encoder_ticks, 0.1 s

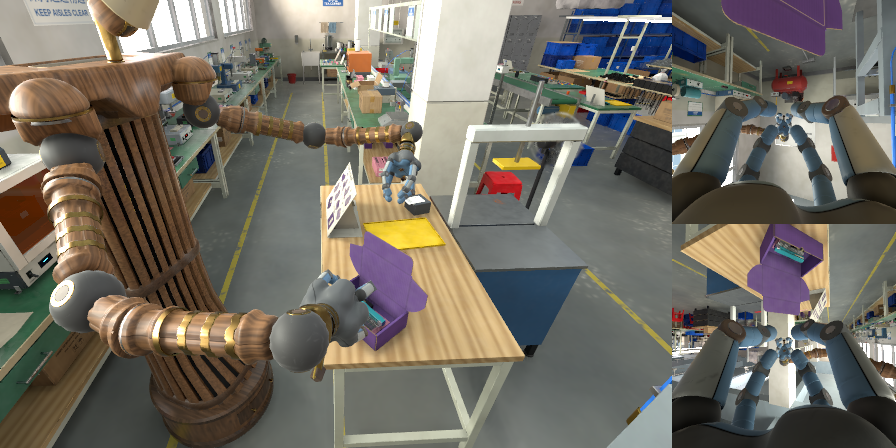R joints 44 70 -64 59 115 -90 -121, 828 -258 488, -1 84 -54, -70 38 60, 37, tips 0 -28 179, 28 -1 179, 0 28 178, -28 0 179. L joints 44 69 -61 59 114 -91 -121, 827 263 489, 0 -84 -54, 70 39 -60, 35, tips 0 27 179, 27 0 179, 0 -27 179, -27 0 179. Torso joints 546. Base. Camera 977 -749 1019, -29 79 -54, 94 34 0
2550,2848,1325,2721,3361,1022,666,37,0,-28,179,28,-1,179,0,28,178,-28,0,179,2548,2837,1351,2721,3340,1009,668,35,0,27,179,27,0,179,0,-27,179,-27,0,179,546,0,0,2048

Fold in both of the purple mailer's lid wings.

2550,2848,1326,2720,3361,1023,665,37,0,-28,179,28,-1,179,0,28,178,-28,0,179,2547,2837,1350,2719,3340,1008,668,35,0,27,179,28,0,179,0,-27,179,-27,0,179,546,13,-60,2109
